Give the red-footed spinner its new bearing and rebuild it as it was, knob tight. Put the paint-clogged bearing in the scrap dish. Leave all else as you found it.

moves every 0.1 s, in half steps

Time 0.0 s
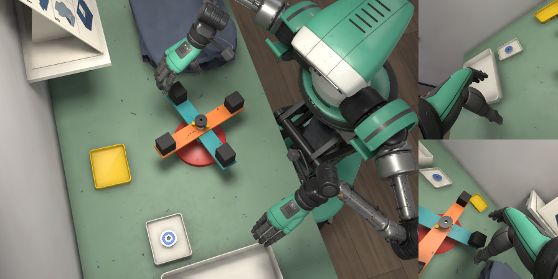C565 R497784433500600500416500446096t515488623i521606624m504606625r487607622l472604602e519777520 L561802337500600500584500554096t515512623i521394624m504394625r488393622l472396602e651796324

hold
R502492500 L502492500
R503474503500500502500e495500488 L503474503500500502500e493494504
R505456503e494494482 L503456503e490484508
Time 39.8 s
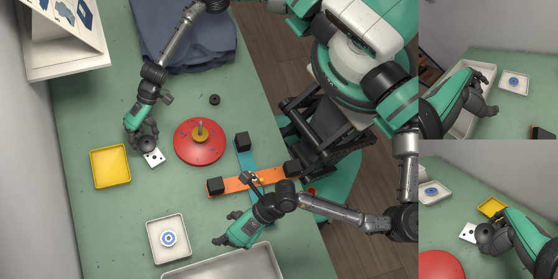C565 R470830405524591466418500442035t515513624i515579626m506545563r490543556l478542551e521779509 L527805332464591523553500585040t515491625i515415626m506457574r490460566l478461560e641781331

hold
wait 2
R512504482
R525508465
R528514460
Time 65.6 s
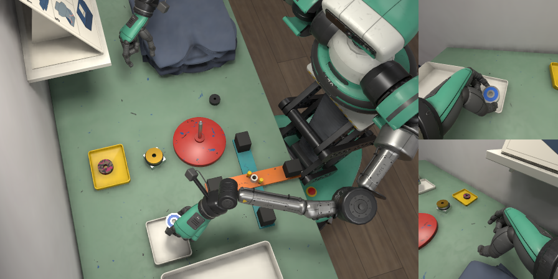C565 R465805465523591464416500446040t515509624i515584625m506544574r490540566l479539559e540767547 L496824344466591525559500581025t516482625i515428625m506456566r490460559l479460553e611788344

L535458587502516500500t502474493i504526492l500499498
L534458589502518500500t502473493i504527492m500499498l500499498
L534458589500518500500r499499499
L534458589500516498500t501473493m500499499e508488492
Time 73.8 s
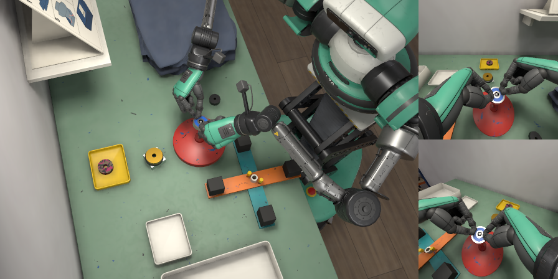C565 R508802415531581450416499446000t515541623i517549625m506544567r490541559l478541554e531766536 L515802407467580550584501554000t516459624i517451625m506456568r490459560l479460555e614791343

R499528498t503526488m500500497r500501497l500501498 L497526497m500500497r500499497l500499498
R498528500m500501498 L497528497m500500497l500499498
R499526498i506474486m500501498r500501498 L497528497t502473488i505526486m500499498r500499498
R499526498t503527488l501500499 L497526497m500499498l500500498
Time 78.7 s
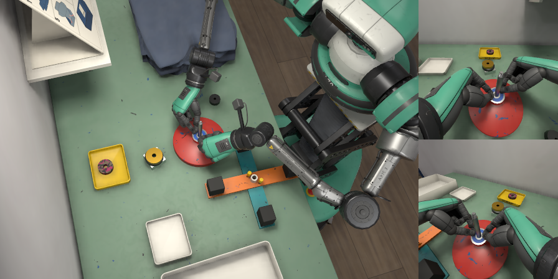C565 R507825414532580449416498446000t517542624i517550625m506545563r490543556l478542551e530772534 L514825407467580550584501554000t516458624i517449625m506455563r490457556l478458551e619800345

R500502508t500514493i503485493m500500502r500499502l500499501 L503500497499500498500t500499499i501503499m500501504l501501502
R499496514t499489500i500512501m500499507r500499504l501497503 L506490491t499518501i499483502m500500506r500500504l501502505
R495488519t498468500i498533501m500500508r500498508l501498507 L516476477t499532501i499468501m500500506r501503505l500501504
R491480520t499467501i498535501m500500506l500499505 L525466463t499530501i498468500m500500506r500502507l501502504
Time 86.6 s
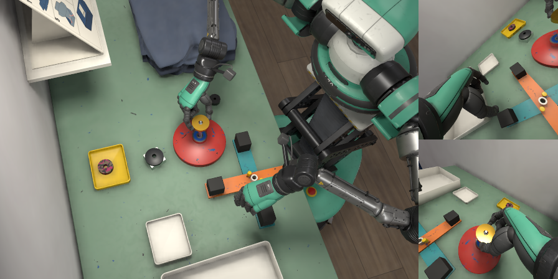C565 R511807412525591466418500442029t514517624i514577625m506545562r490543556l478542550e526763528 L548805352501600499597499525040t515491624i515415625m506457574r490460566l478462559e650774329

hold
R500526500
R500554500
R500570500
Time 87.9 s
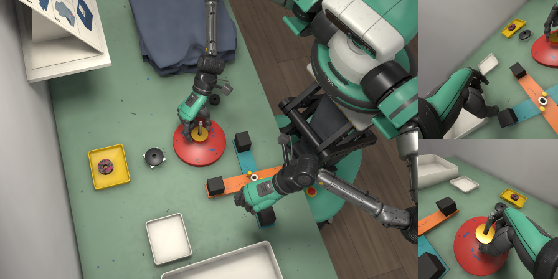C565 R511826412525591466418500442034t514514625i514580626m506545562r490543556l478542550e526769527 L548805352501600499597499525040t515491624i515415625m506457574r490460566l478462559e650774329

Rt501491500i501508500m500499505r500497503l501497503
R500498502t501493500m500499506r500498506l500499504
R494488509t501497500m500500506l501498504
R487478519m500500506r500500503l501499505
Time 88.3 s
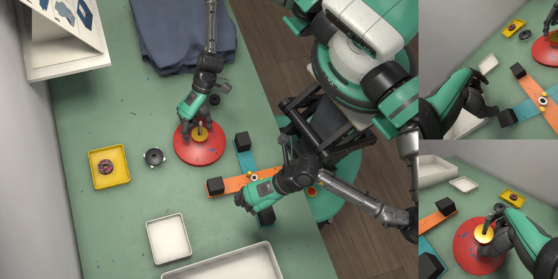C565 R510825413525591466418500442044t515506625i515587626m506544570r490540562l478539555e526769528 L548805352501600499597499525040t515491624i515415625m506457574r490460566l478462559e650774329

R473468535m500500505r500500502
R458466539t500499500i500501500r500500502l500501503
R437480514r500500502l500500502
R422500481i500501500m500500501r500500502
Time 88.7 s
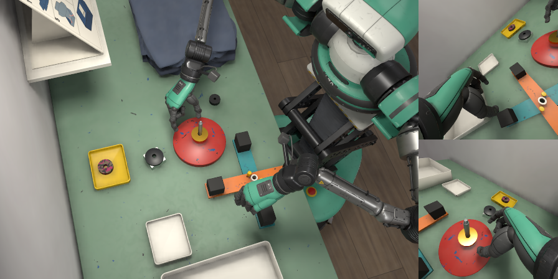C565 R499820418525591465418500442045t515506625i515588626m506544574r490540564l479539559e528767532 L548805352501600499597499525040t515491624i515415625m506457574r490460566l478462559e650774329

R416512457r500500502e469498439
R414518446e468498428
R417518445500502502500
R422518448
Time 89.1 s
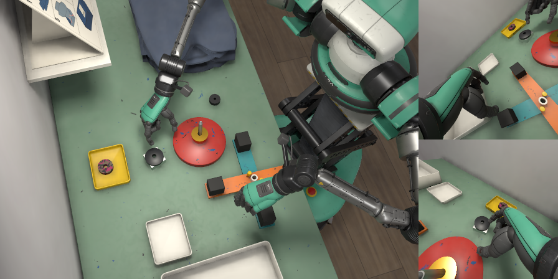C565 R481824407525591466418501442046t515506625i515588626m506544574r490540566l479539559e522768518 L548805352501600499597499525040t515491624i515415625m506457574r490460566l478462559e650774329

R438514458
R456510471
R473506483
R487502493
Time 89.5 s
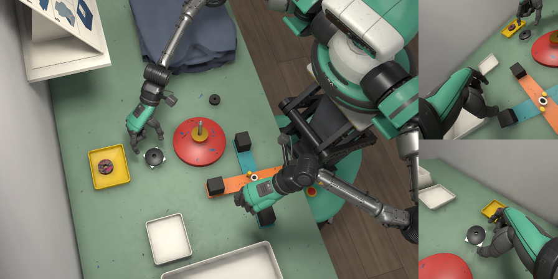C565 R472826402524591466418500443046t515506625i515588626m506544574r490540566l479539559e519770507 L548805352501600499597499525040t515491624i515415625m506457574r490460566l478462559e649774329

R495502497
hold
hold
R502498500
hold
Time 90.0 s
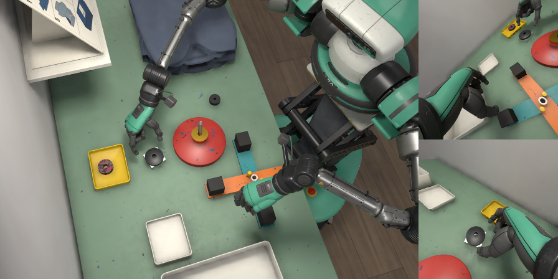C565 R472826401524591465418500443046t515506625i515588626m506544574r490540566l479539559e519770507 L548805352501600499597499525040t515491624i515415625m506457574r490460566l478462559e650774329

hold
R500502500
R506510491
R514520483
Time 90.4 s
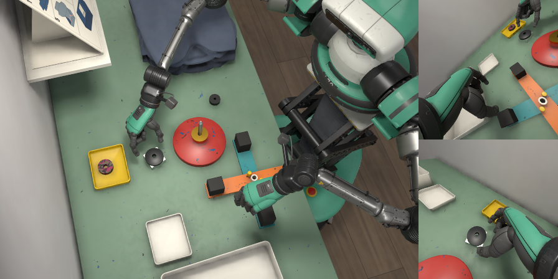C565 R473827400524591465418500443046t515506625i515588626m506544574r490540566l479539559e519771506 L548805352501600499597499525040t515491624i515415625m506457574r490460566l478462559e650774329

R518526478
R518528478e498502483
R512528486
R506526493t500502500i500498500
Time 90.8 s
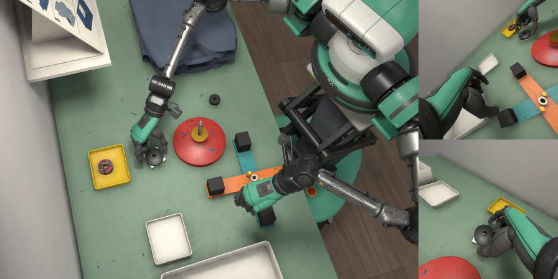C565 R476833396524591466418500443046t515506625i515588626m506544574r490540566l479539559e519772503 L548805352501600499597499525040t515491624i515415625m506457574r490460566l478462559e649774329

R502518499t500507500i500492500
R500510500t500511500i500489500
Rt500510500i500489500
Rt499499500i500499500
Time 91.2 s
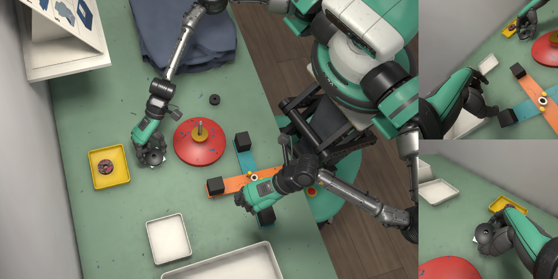C565 R476835396524591466418500443036t515512625i515581626m506544574r490540566l479539559e519773502 L548805352501600499597499525040t515491624i515415625m506457574r490460566l478462559e649774329

Rt500504499i501494499m500500499r500500499l500501499
Rt500511499i501488499m500500497r500500497l501500497
R500496500t501516498i501485498l501500497
R502474500m500500497r500500497l501500497
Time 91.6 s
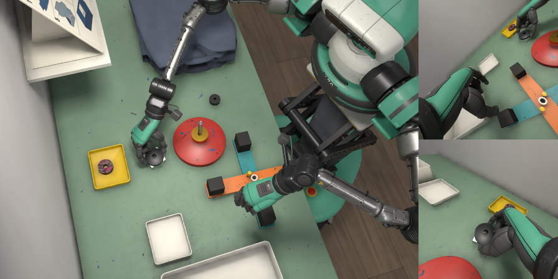C565 R476835396524591466418500443035t515512624i515579625m506544571r490540563l479539557e519773502 L548805352501600499597499525040t515491624i515415625m506457574r490460566l478462559e650774329

R505452503t502518498i502484498m500500497r500500497l501500497
R517440514t501518498i502483498m500500497
R532440528m500500497r500500497l500500498
R547440542t501517498m500500497l500500498e512468561
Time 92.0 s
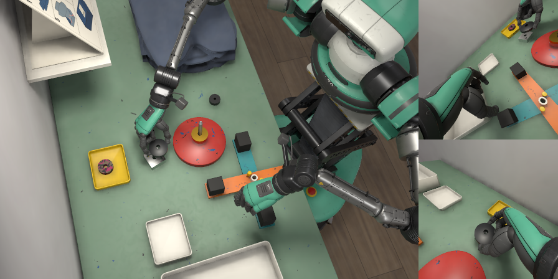C565 R480823400524591465418500443034t515512624i515579626m506544568r490540560l479539554e520769508 L548805352501600500597499525040t515491624i515415625m506457574r490460566l478462559e650774329

R558440551m500500497r500501497l500501498
R563440556
R564442557m500500497l500501499
R565442555
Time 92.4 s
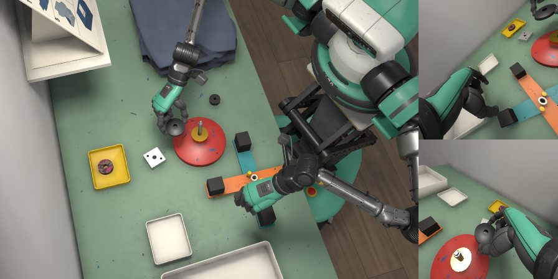C565 R494810412523591465418499443035t515512624i515579626m506544564r490541557l479540552e524764523 L548805352501600500597499525040t515491624i515415625m506457574r490460566l478462559e650774329

R563444552m500501498r499501499l500501499
R551454543
R536466531
R521480517t502517498r500502499l500501499 L500500500
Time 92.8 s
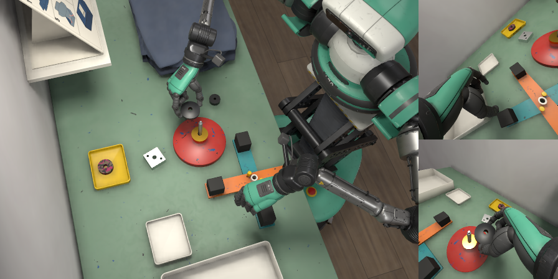C565 R503801420524591465418499443035t515512624i515579626m506545563r490541557l478541551e530763534 L548805352501600499597499525040t515491624i515415625m506457574r490460566l478462559e650774329

R510490509500498500500
R505496503
hold
hold
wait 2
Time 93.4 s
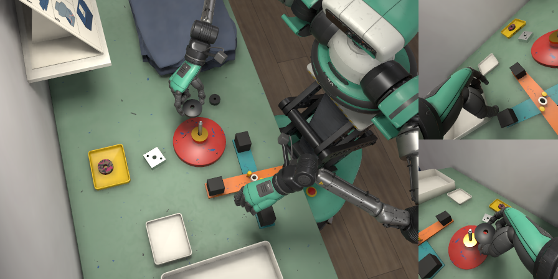C565 R504800421524591465418499443035t516512624i515579626m506545563r490543556l478542550e531763535 L548805352501600499597499525040t515491624i515415625m506457574r490460566l478462559e650774329

R512502484
R526502467500500498500e484488471
R533504459
R530504462
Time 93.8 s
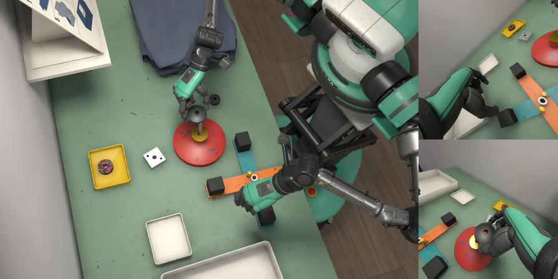C565 R508801415525591465418500443035t516512624i515579626m506545563r490543556l478542550e528761531 L548805352501600499597499525040t515491624i515415625m506457574r490460566l478462559e650774329

R518506478
R506506493
R500506502
R500504500
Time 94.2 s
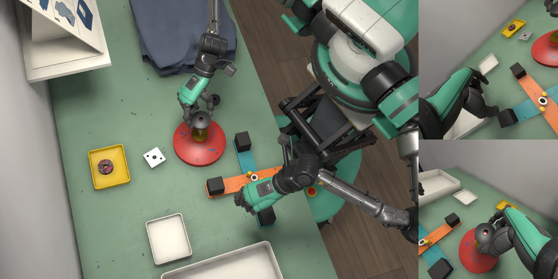C565 R511803412525591465418500443035t516512624i515579626m506545563r490543556l478542550e527761528 L548805352501600499597499525040t515491624i515415625m506457574r490460566l478462559e650774329

R500504498
R500506498
R500508500
R500510502
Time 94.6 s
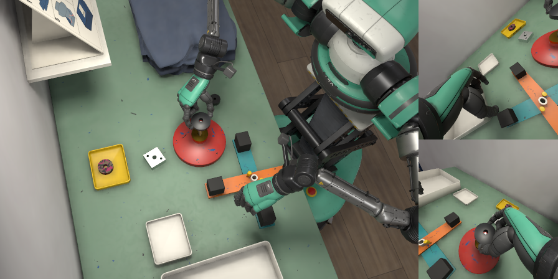C565 R511804412525591465418500443035t516512624i515579626m506545563r490543556l478542550e527761528 L548805352501600499597499525040t515491624i515415625m506457574r490460566l478462559e650774329

R500514502
R500516500
hold
R502504500
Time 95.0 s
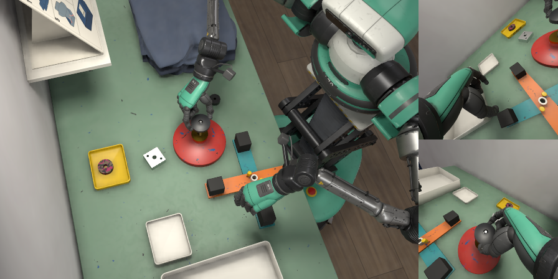C565 R511807412525591465418500443035t516512624i515579626m506545563r490543556l478542550e527762528 L548805352501600499597499525040t515491624i515415625m506457574r490460566l478462559e650774329

hold
hold
R500522500
R500548500
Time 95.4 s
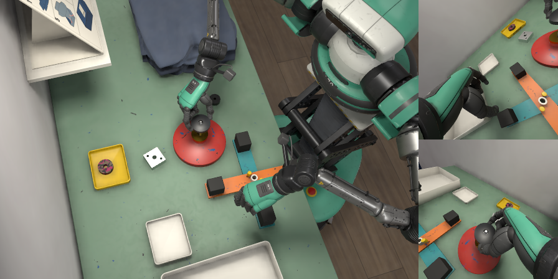C565 R511809412524591465418500443035t516512624i515579626m506545563r490543556l478542550e526763528 L548805352501600499597499525040t515491624i515415625m506457574r490460566l478462559e650774329

R500562500
R500562500e497512495
R500550500
R500532500t501513499i501487498
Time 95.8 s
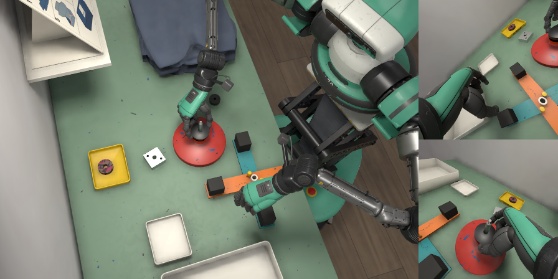C565 R511821412525591466418500442035t516512624i515579626m506545563r490543556l478542550e526766527 L548805352501600499597499525040t515491624i515415625m506457574r490460566l478462559e650774329

R502518500t500504500i500496500
R502510500t500499500i500501500
Rt500499500i500501500
Rt500498500i500502500
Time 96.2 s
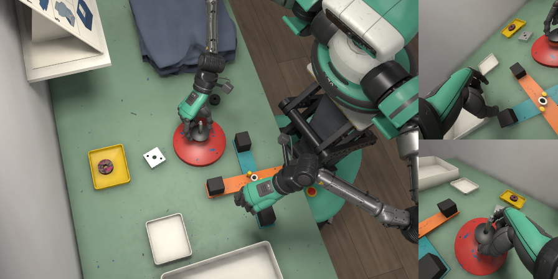C565 R511824412524591465418500443039t515510624i515582626m506545563r490543556l478542550e526767527 L548805352501600499597499525040t515491624i515415625m506457574r490460566l478462559e650774329

Rt500498500i500502500
Rt500495500i500506500m500499502r500499501l500499501
Rt500494500i500508500m500499505r500499502l501497503
R497494503m500498507r500498506l500499504
R491486512t500498500m500499507r500499504l500499503
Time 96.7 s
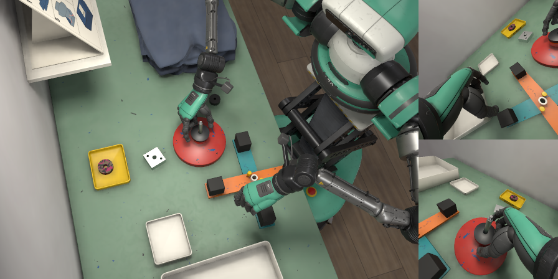C565 R510824412525591465418500443048t515504625i515590626m506543569r490541560l478540554e526767527 L548805352501600499597499525040t515491624i515415625m506457574r490460566l478462559e650774329

R482476522m500500506r500497504l500499505
R470468538r500498503
R452472536t499503500i500497500m500501503r500500505l501500504
R433492506t500503500i501498500m500500501r500501503
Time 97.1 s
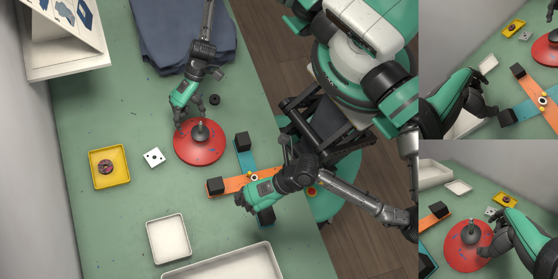C565 R502818419524591465418500443046t515505625i515588626m506544574r490540565l479539559e529766533 L548805352501600499597499525040t515491624i515415625m506457574r490460566l478462559e650774329

R420516474t500501500i500501500r500501502
R417530453t500501500i500499500e468500437
R416534447t500507500i500493500m500500499r500500499l500500499
R418534447t500501500i500498500m499500500r500500501l500500501
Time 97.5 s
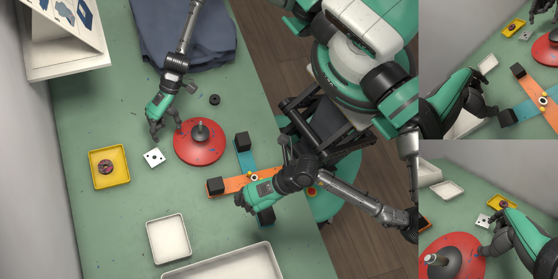C565 R484825409525591466418501442040t515509625i515584626m506543574r490540565l479539559e523767521 L548805352501600499597499525040t515491624i515415625m506457574r490460566l478462559e649775329

R425532451t500505500i500497500r500501500l500499500
R442524461t500497500i500502500m500500501r500500501l500500501
R461516474t500498500
R479510485
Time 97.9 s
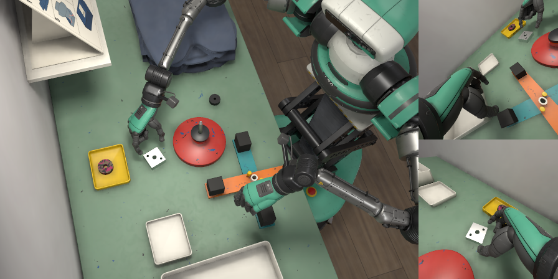C565 R473829402525591466418501442042t515508625i515586626m506543574r490540566l478539560e520770508 L548805352501600499597499525040t515491624i515415625m506457574r490460566l478462559e649774329

R489504493
hold
hold
R500500500
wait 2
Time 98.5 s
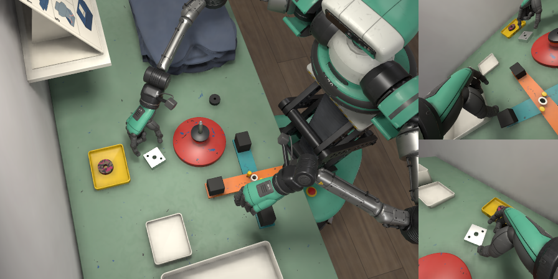C565 R472830402524591466418500443042t515508625i515586626m506543575r490540566l478539560e519771506 L548805352501600499597499525040t515491624i515415625m506457574r490460566l478462559e650774329

R512516486
R521532474500502500500e497502477
R519540474
R510534484t500502500i500499500
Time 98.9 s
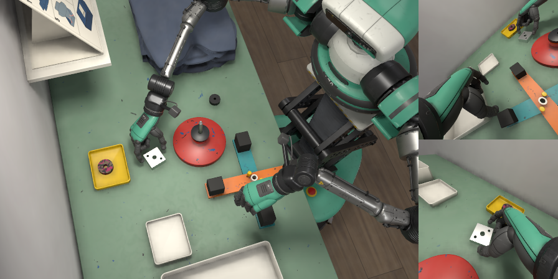C565 R475835398524591465418500443042t515508625i515586626m506543575r490540566l478539560e519772503 L548805352501600499597499525040t515491624i515415625m506457574r490460566l478462559e650774329

R508526494t500507500i500493500
R503512497t500511500i500489500
R500504498t500511500i500489500
Rt500500499i500489500
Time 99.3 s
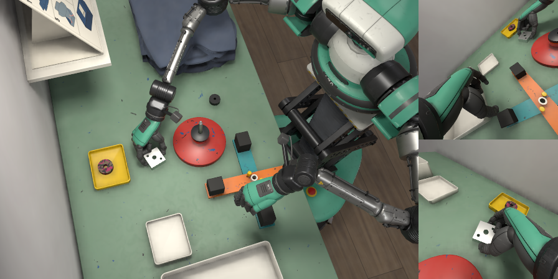C565 R476839396524591465418500443031t515514625i515578626m506543575r490540566l478539560e519773501 L548805352501600499597499525040t515491624i515415625m506457574r490460566l478462559e650774329

Rt500503499i500494499m500500499r500500499l501500499
Rt501511499i502489498m500500497r500500497l501500497
Rt501519498i502486497
Rm500500497r500500497l501500497
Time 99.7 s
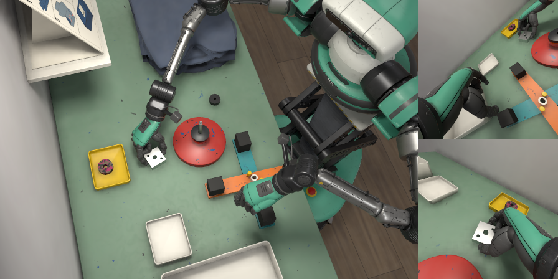C565 R476839396524591465418500443031t515514624i516576626m506544572r490540564l479539558e519773501 L548805352501600499597499525040t515491624i515415625m506457574r490460566l478462559e650774329

R502486500t501520497i501482497m500500497r500500497l501500497
R502460500i501482496m500500497r500500497
R510438509m500500497r500500497l500500498
R525430523m500500497r500500497l500500498
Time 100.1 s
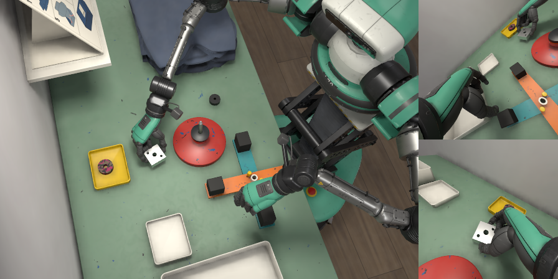C565 R476832397524591465418500443030t515515624i514576625m506544568r491540560l479539555e519771504 L548805352501600500597499525040t515491624i515415625m506457574r490460566l478462559e650774329

R541428535e508464553
R553426546t501519497m500500497r500501498l500501498e515464567
R560428551e520472571
R562426552e524476570
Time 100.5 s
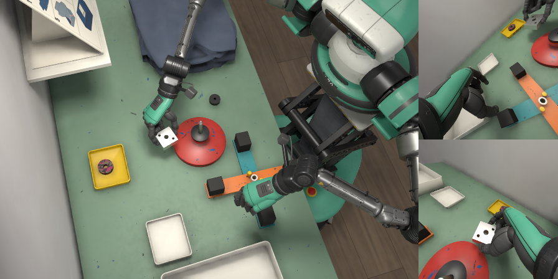C565 R487817406523591465417500444030t515514624i514576625m506544565r491540558l479540552e522764517 L548805352501600500597499525040t515491624i515415625m506457574r490460566l478462559e650774329

R565428553m500501498r499501499l500501499e527480566
R567432555
R558440549502496499500
R544454538r500501499l500501499
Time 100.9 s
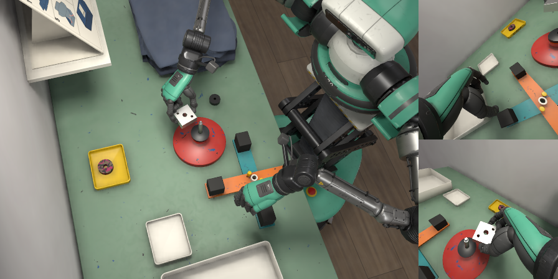C565 R500803417524591465418500443031t515514624i514576625m506545563r490541557l478541552e528761531 L548805352501600500597499525040t515491624i515415625m506457574r490460566l478462559e650774329

R529470525500498498500
R517482514
R509492506
hold
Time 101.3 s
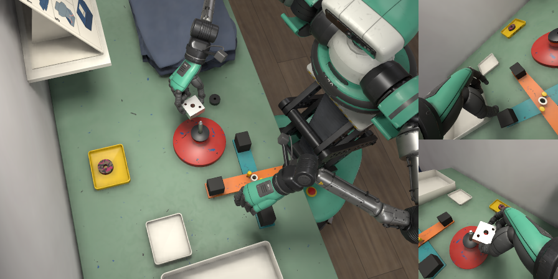C565 R504798420524591465418500443031t515514624i514576625m506545563r490542556l478542551e531761535 L548805352501600499597499525040t515491624i515415625m506457574r490460566l478462559e650774329

hold
R500498500
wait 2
R512500482
R524504467
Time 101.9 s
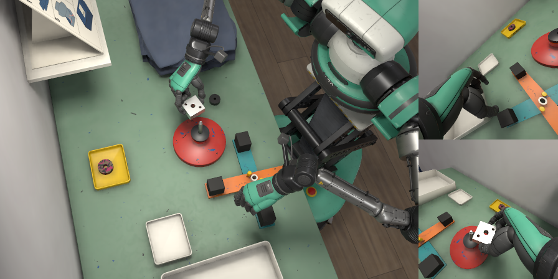C565 R505798419525591465418500443031t515514624i514576625m506545563r490542556l478542551e530761534 L548805352501600499597499525040t515491624i515415625m506457574r490460566l478462559e650774329

R530506460
R525504463
R516504477500498500500
R506506493e498492493
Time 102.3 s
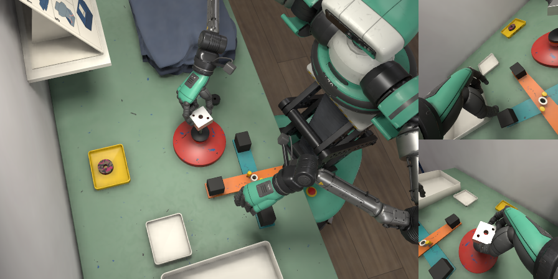C565 R510800412525591466419501442031t515514624i514576625m506545563r490542556l478542551e527760528 L548805352501600499597499525040t515491624i515415625m506457574r490460566l478462559e650774329

R500506500
R500502500
R500504498
R499504498
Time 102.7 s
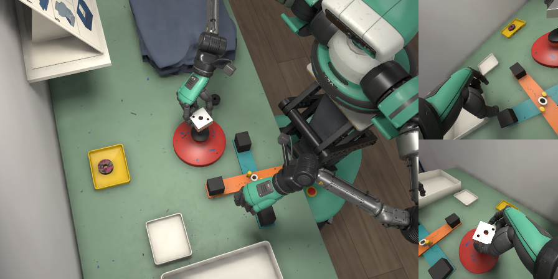C565 R510801412525591466419501442031t515514624i514576625m506545563r490542556l478542551e527759528 L548805352501600499597499525040t515491624i515415625m506457574r490460566l478462559e649774329

R500506500
R501508502
R501514502
R500516500
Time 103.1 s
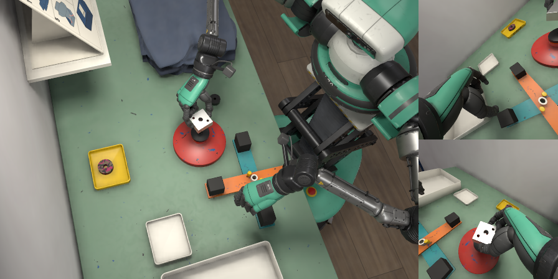C565 R510804412525591466419501442031t515514624i514576625m506545563r490542556l478542551e527760528 L548805352501600499597499525040t515491624i515415625m506457574r490460566l478462559e650774329

R500510500
hold
hold
hold
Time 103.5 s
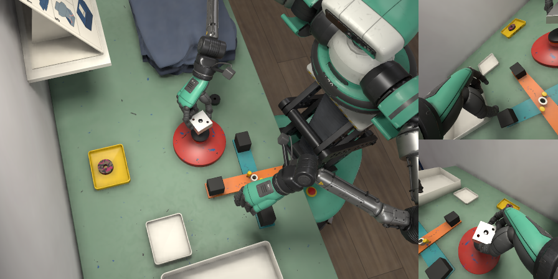C565 R510805411525591466419501442031t515514624i514576625m506545563r490542556l478542551e526760528 L548805352501600499597499525040t515491624i515415625m506457574r490460566l478462559e650774329

R500518500
R500540500
R500552500
R500548500t500519497i503482497r500501500
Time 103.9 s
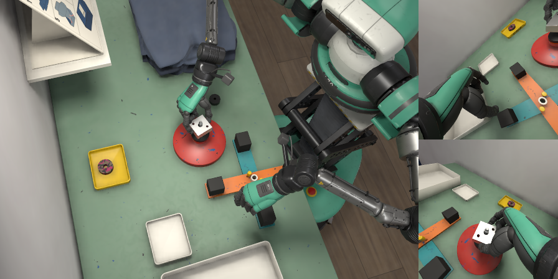C565 R510814411525591466419501442031t515514624i514576625m506545563r490542556l478542551e526763527 L548805352501600499597499525040t515491624i515415625m506457574r490460566l478462559e650774329

R500538500
R500526500t500514498i502487498
R500514500t501505499i500495499
R500508500t501499500i499500500r500499500
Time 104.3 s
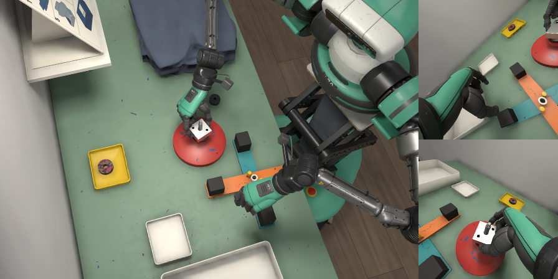C565 R510819411525591466419501442032t514513624i515576625m506545563r490543556l478542551e526765527 L548805352501600499597499525040t515491624i515415625m506457574r490460566l478462559e650774329

Rt501499500i499501500
Rt500499500i499502500
Rt500498500i500502500
Rt500495500i500507500m500500502r500500501l500499501
Rt500492500i500509500m500499506r500498503
